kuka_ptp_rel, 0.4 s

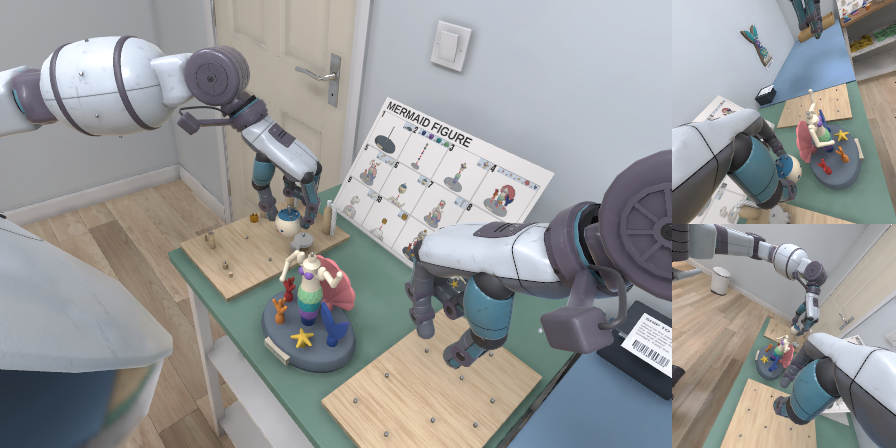R joints 148 56 -86 128 117 -62 -5, 517 -59 273, 0 0 -100, 18 98 0, 7, tips 21 39 153, 24 78 155, 9 54 93. L joints 127 81 -77 123 108 -63 -17, 598 298 179, 3 -3 -100, -53 85 -4, 23, tips 21 -27 153, 23 -86 155, 9 -54 80. Torso joints 289. Camera 239 -167 609, 57 56 -60, 74 -67 8

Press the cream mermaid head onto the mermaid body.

R: GRIP(6.3)
L: PTP_REL {A1 6.31, A2 -5.60, A3 1.06, A4 4.26, A5 -2.09, A6 -2.87, A7 14.32}
L: GRIP(8.2)
